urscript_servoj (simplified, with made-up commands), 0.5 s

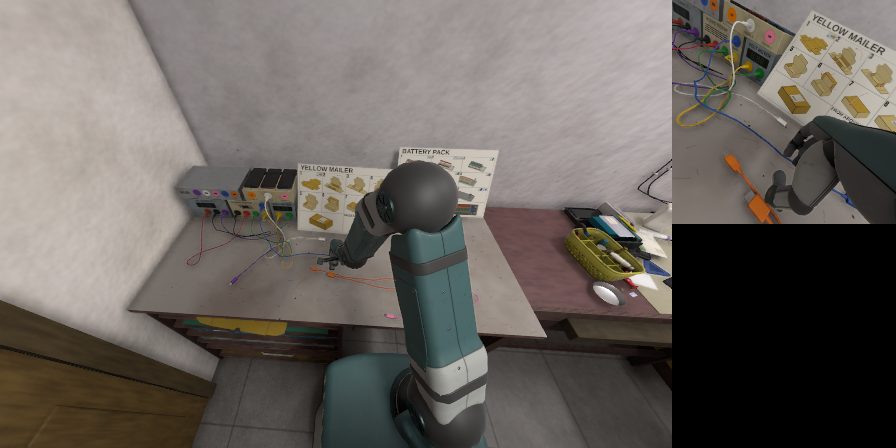R joints -23 30 131 -21 25, 489 215 41, -2 26 -96, 100 7 0, 13, tips 17 27 106, 17 67 108, 6 43 74. Torso joints 625. Base. Camera 19 176 757, 68 3 -74, 4 -100 0
servoj([-0.4069, 0.5285, 2.2951, -0.3710, 0.4299])
rq_move(220)
set_thumb([0.017, 0.027, 0.106])
set_index([0.017, 0.067, 0.108])
set_middle([0.006, 0.043, 0.074])
set_torso([0.625])
set_base([0.000, 0.000, 0.0000])

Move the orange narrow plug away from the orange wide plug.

servoj([-0.4860, 0.5929, 2.2871, -0.4581, 0.5465])
set_index([0.017, 0.067, 0.107])
set_middle([0.006, 0.044, 0.074])
set_base([0.000, 0.000, 0.0002])
